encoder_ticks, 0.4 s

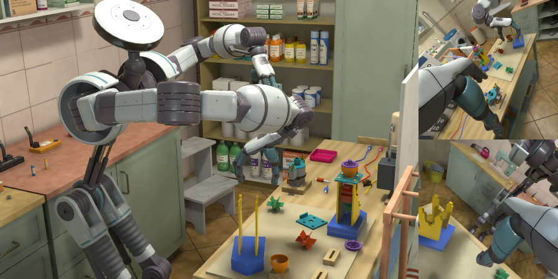R joints 130 29 -113 96 133 -99 -128, 594 -94 1057, -3 -3 -100, -99 -16 3, 87, tips 21 4 153, 30 111 155, 5 111 155. L joints 96 97 -52 132 110 -66 -7, 470 362 1195, 0 0 -100, -72 70 0, 119, tips 22 14 152, 30 -130 154, 6 -130 154. Torso joints 472. Camera 1132 -1714 1784, -38 87 -33, 92 38 -4
3529,2375,768,3142,3562,916,596,87,21,4,153,30,111,155,5,111,155,3137,3154,1457,3550,3297,1295,1964,119,22,14,152,30,-130,154,6,-130,154,472

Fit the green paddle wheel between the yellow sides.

3468,2276,794,3083,3546,968,637,87,21,4,153,30,111,155,6,111,155,3138,3154,1457,3550,3298,1295,1964,119,22,14,152,30,-130,154,6,-130,154,471
